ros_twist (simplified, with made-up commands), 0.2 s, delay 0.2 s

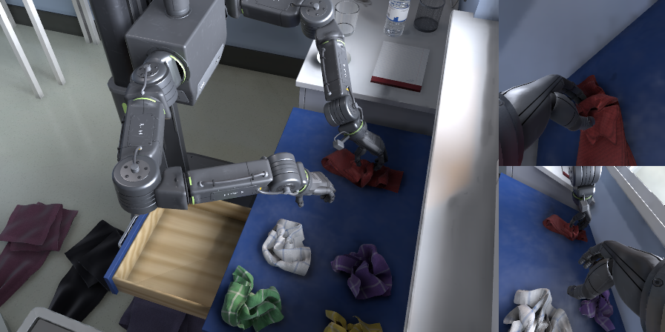R 496 -291 251, 0 1 -100, 64 77 0, 45, tips 13 11 104, 18 68 105, 4 68 105, -10 68 102, -23 69 92. L 608 -63 156, 0 0 -100, -100 -9 0, 34, tips 12 -16 105, 18 -62 105, 4 -62 105, -11 -63 102, -23 -65 91. Base. Camera 606 -992 1217, -23 60 -77, 95 32 -3

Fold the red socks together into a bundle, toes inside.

right_twist: {linear: {x: 0.000, y: 0.000, z: 0.000}, angular: {x: 0.00, y: 0.00, z: 0.00}}
right_gripper: {position: 0.045}
right_thumb: {thumb_x: 0.000, thumb_y: 0.000, thumb_z: 0.000}
right_index: {index_x: 0.000, index_y: 0.000, index_z: 0.000}
right_middle: {middle_x: 0.000, middle_y: 0.000, middle_z: 0.000}
right_ring: {ring_x: 0.000, ring_y: 0.000, ring_z: 0.000}
right_little: {little_x: 0.000, little_y: 0.000, little_z: 0.000}
left_twist: {linear: {x: 0.118, y: 0.002, z: 0.003}, angular: {x: 0.00, y: -0.04, z: -0.20}}
left_gripper: {position: 0.034}
left_thumb: {thumb_x: 0.000, thumb_y: 0.000, thumb_z: 0.000}
left_index: {index_x: 0.000, index_y: 0.000, index_z: 0.000}
left_middle: {middle_x: 0.000, middle_y: 0.000, middle_z: 0.000}
left_ring: {ring_x: 0.000, ring_y: 0.000, ring_z: 0.000}
left_little: {little_x: 0.000, little_y: 0.000, little_z: 0.000}
cmd_vel: {linear: {x: 0.000, y: 0.000}, angular: {z: 0.00}}
